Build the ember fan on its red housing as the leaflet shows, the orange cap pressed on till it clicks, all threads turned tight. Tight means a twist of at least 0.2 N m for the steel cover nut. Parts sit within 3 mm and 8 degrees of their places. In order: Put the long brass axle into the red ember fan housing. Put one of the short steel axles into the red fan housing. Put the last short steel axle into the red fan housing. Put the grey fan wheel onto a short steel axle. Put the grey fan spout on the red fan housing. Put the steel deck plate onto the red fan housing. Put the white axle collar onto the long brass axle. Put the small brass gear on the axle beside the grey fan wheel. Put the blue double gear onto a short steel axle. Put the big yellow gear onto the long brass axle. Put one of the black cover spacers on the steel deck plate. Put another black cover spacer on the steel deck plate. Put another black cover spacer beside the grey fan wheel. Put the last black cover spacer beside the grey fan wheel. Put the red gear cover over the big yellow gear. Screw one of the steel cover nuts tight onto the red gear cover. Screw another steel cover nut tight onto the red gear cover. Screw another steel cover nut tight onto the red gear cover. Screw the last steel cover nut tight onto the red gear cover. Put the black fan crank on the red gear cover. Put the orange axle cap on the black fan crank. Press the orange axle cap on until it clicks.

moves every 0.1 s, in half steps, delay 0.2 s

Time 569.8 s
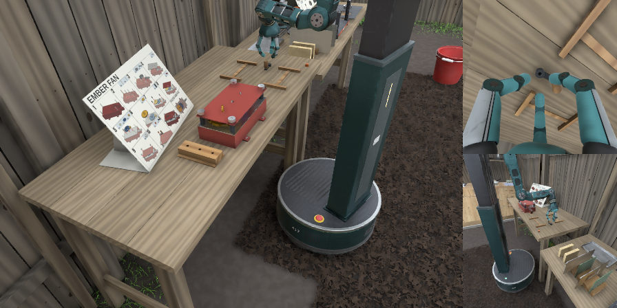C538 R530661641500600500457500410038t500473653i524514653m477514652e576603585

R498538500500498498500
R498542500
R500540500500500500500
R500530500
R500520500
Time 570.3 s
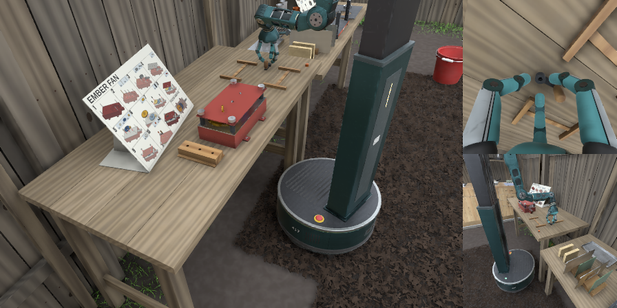C538 R530670641501600500458500409038t500473653i524514653m477514652e574603586

R500510500
hold
hold
Rt500505500i496497500m504498500
hold
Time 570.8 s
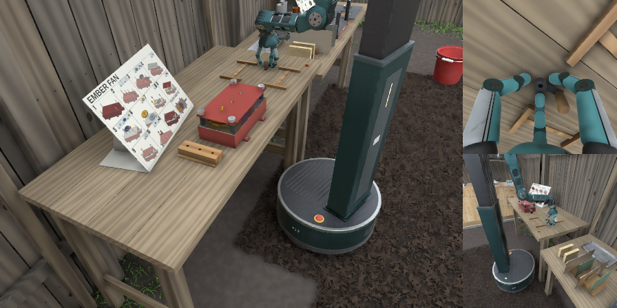C538 R530673641500600500458500409038t500473653i523514652m477514652e574603586

Rt500505500m504498500
Rt500505500i496497500m504498500
Rt500505500i496497500m504498500
Rt500505500i496497500m504498500
Rt500505500i495497500m504498500
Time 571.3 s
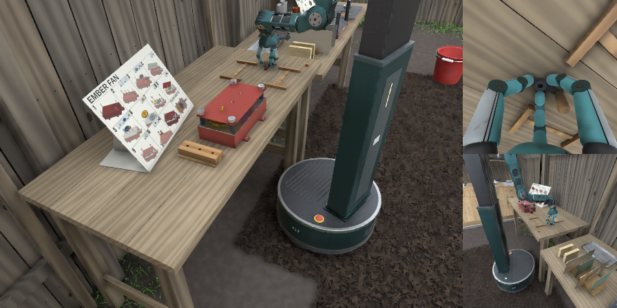C538 R530673641500600500458500409024t500480653i518510653m482510652e574603586

Rt500505500m504498500
Rt500501500i499500500m504497500
Rt500504498i495497498m504498498
Rt500508496i490494495m509495495
Rt500512494i485491491m513492492
hold
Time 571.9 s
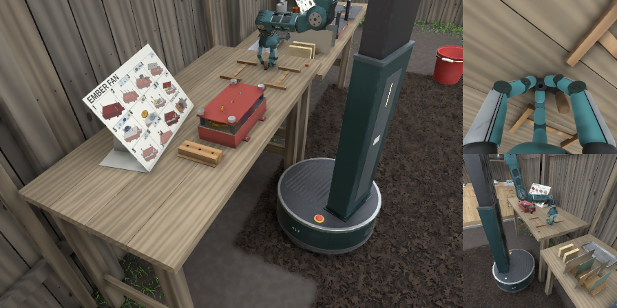C538 R530673641500600500458500409017t500484653i515509653m486508653e574603586

hold
hold
R500490500i486492493
R498476498
R493460495499506504500
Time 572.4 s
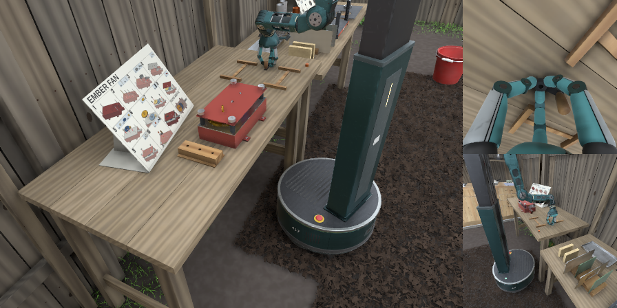C538 R530673641500600500458500409016t500485652i515508652m486508652e574603586

R485450489497512507500
R477460478496522511500
R467476470497530515500
R462488467496534517500
R460492466494534518500
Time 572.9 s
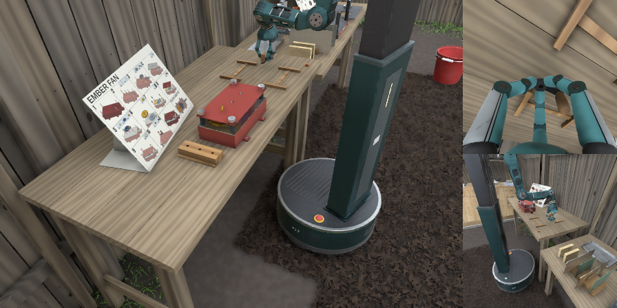C538 R525663637492600499445495417016t500485652i515509652m486508652e574603585

R460496466493534516500
R462498465495536515500
R464500465495536513500
R461500461495536513500
R459500460495536513500
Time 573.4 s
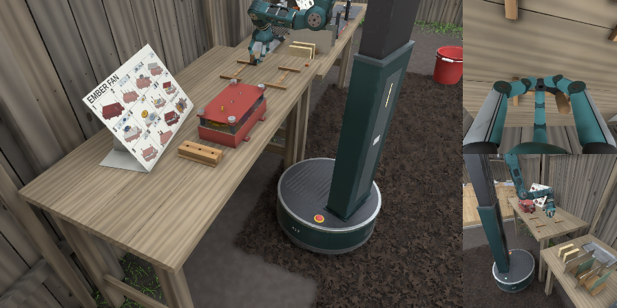C538 R514662627477597500423482439016t500485652i515509652m486508652e571602585

R458500458494536511500
R458500456494538511500
R455500452494538511500
R454498449494536511500
R452496447492536512500
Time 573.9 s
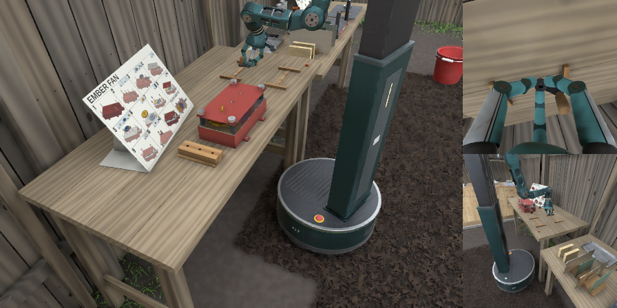C538 R503662616468594505409471469016t500485652i515509652m486508652e567602584

R452494447492536512500
R454492447492538512500
R452490447492538512500
R454488449492536510500
R455482450492536510500
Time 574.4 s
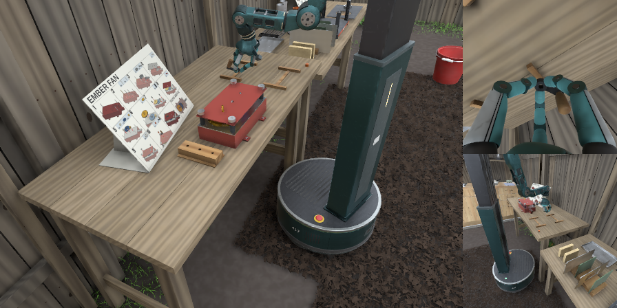C538 R490660602461591512408460503016t500485652i515509652m486508652e561600581

R457480452491538508500
R459478452490538508500
R461478451489538506500
R465476450489538506500
R466474448489536506500
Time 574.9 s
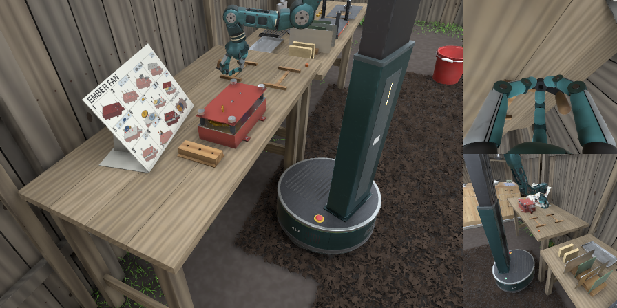C538 R478655589460590519418456537016t500485652i515509652m486508652e553597578

R472474445489536504500t500510495i486491492m513494493
R473474442488538503500m513494493
R478476437488538503500m513494493
R481474430488538503500m513494493
R486476425488536501500m513494493
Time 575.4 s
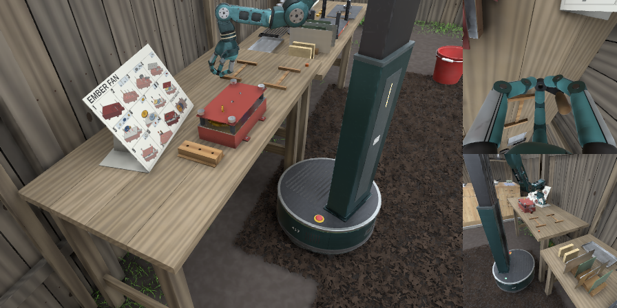C538 R471648573464590524438458566016t500485652i515509652m486508652e546593574

R491476422487536499500m513494493
R497478419487538499500m513494493
R501480418487538499500m513494493
R505482419487536499500m513494493
R507482419487536499500m513494493
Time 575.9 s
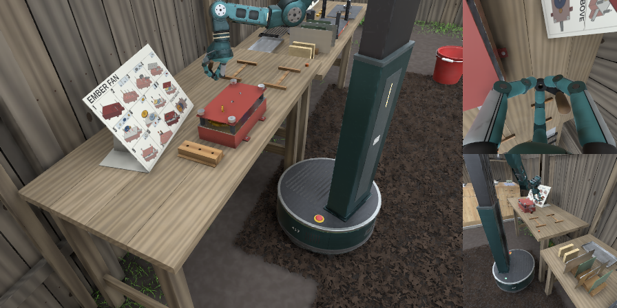C538 R469642552473593525464466587016t500485652i515509652m486508652e542590566

R510482422487538497500m513494493
R513482426487538497500m513494493
R513482428487536497500m513494493
R511482430487536497500m513494493
R512484434485536495500m513494493
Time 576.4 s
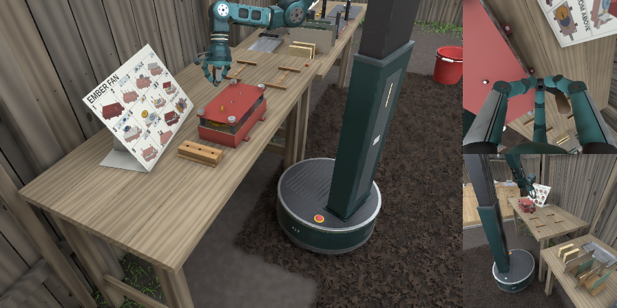C538 R472638532484596522495477597016t500485652i515509652m486508652e542589558

R513484436485536495500m514494493
R513484436485536495500i485491492m514494493
R512486434482534494500m514494493
R511490436482534494500m514495493
R510494441482532494500m514495493
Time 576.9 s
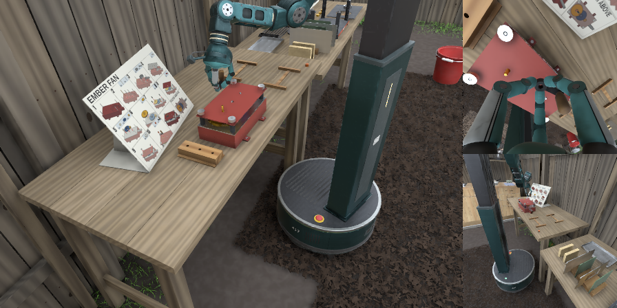C538 R475634514495599512527490596016t500485652i515508652m486508652e541587552

R506498462489520496500m514495493
Rm514495493
Rm514495493
Rm514495493
Rm514495493
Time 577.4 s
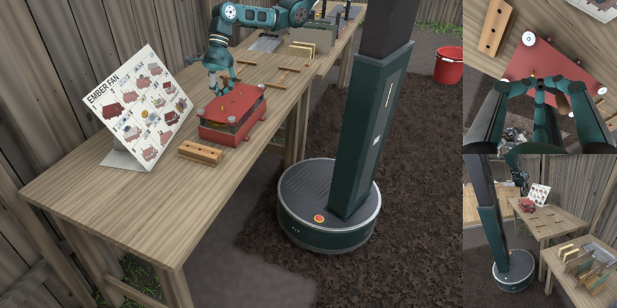C538 R476633505499600504541497591016t500485652i515508652m486508652e542586550

Rm514495493
R502506491498504500500m514495493
R503520477493512497500m514495493
R505530476491512498500m514495493
R503530487496506499500m514495493
R502522498t501509496m514495493
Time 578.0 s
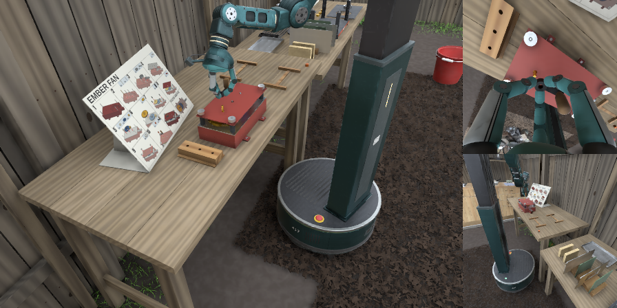C538 R477636502500600501546499589016t500485652i515508652m486508652e542586549

Rt501509496m514495493
Rt501509496m514495493
Rm514495493
Rm514495493
R500502500m514495493
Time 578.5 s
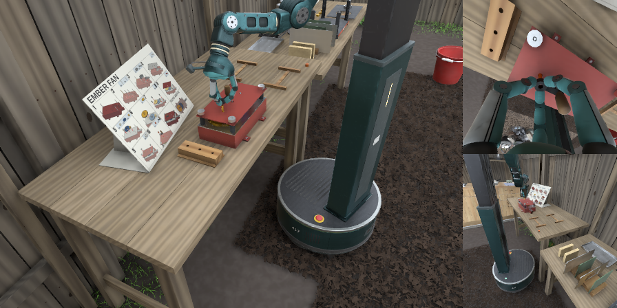C538 R477639501500600500547500588016t500485652i515508652m486508652e543587549

R500508498500500502500m514495493
R500510498500498502500m514495493
R502512500m514495493
R500510500m514495493
R500512500m514495493
R500512500m514495493
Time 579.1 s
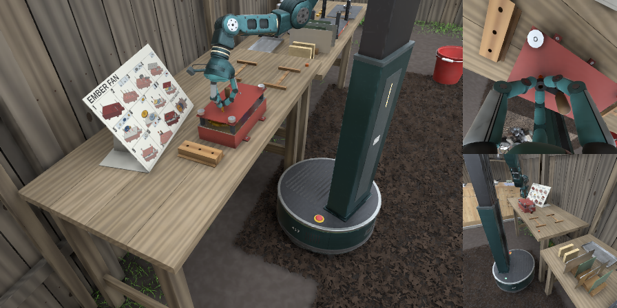C538 R477642501499600500546500589016t500485652i515508652m486508652e543587549

R500512500m514495493
R500510500i485491491m514495493
R500510500i485491491m514495493
R500512500i485491491m514495493
R500512500t501510496i486491492m514495493
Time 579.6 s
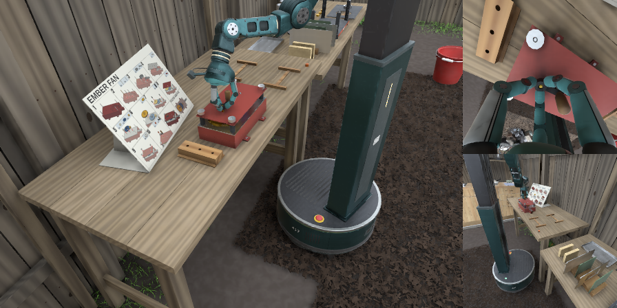C538 R477645501499600500546500589016t500485652i514508652m486508652e543587549

R500510500i486491492m514495493
R500510500i486491492m514495493
R500506500t501510495i486491492m514495493
Rt501510495i486491492m514495493
Rt501510495i486491492m514495493
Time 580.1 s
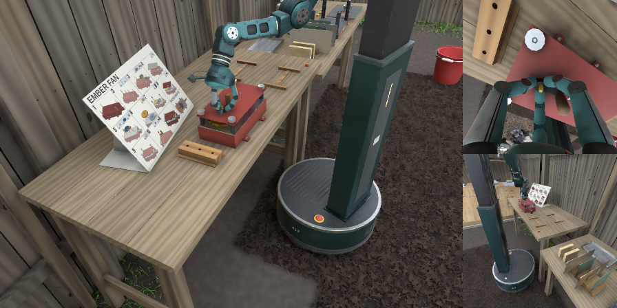C538 R477648501499600500546500589016t500485653i514508652m486508652e543587549

Rt501509495i486491492m514495493
Rt501508497i489493494m511496495
Rt500503499i496497498m504498498
Rt500499500i501500500m499500500
Rt500499500
Rt500498500i501501500m499501500
R500502500t500498500i502501500m498501500
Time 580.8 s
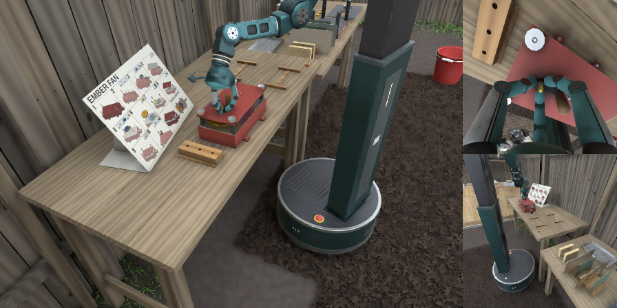C538 R477648501499600500546500589019t500483653i516509653m484509652e543587549

Rt500494500i504502500m495503500
Rt500493500i505503500m494503500
Rt500493500i505503500m494503500
Rt500495500i505503500m495503500
R500500500
R500490500t500500499i499500500m499500500
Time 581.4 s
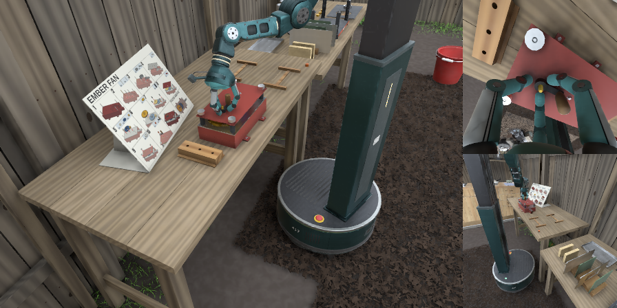C538 R477648501499600500546500589033t500475652i521512652m479512652e543587549

R500478500t500505498i493496497m506496498
R500456500t500510497i487493495m512493496
R501438504t500499501i500500501m499500501
R509428521500504500500t500498501i501501501m499500501
R518430545500510498500t500495502i506504503m495503502
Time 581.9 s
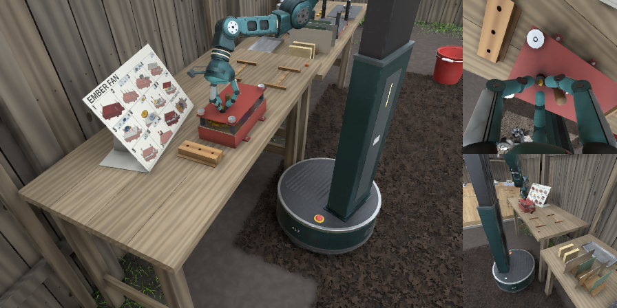C538 R477640501499600500546500589020t500481650i515508649m484509650e543587549

R532456571497514497500
R544484591497518497500m498501501
R553502601499518496500
R556510600499518496500
R558516596499518496500
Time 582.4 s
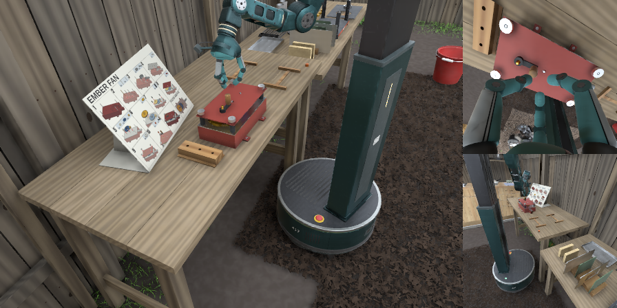C538 R486630520500600498557501582031t500476652i520512652m479512652e553595560

R559520594499518496500
R559522592500518498500
R559526594500516498500
R557528594500516498500
R557528592500516498500
